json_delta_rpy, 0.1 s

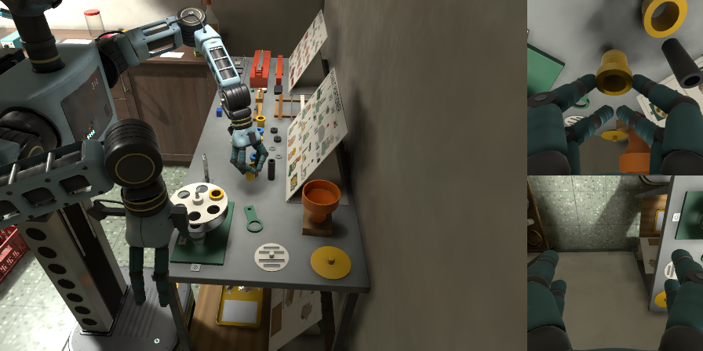R 404 -400 1147, 0 0 -100, 0 100 0, 112, tips 19 -66 131, 19 66 131, -19 66 131, -19 -66 131. L 504 101 950, 22 -27 -94, 78 63 0, 32, tips 19 23 131, 19 -25 131, -19 -9 127, -19 9 127. Base. Camera 588 -749 1631, -5 77 -64, 100 6 0

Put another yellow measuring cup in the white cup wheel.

{"left": {"position": {"x": -8.6, "y": -12.7, "z": 17.4}, "rotation": {"roll": 0.0, "pitch": 0.0, "yaw": 2.3}, "grip": 0.15}}
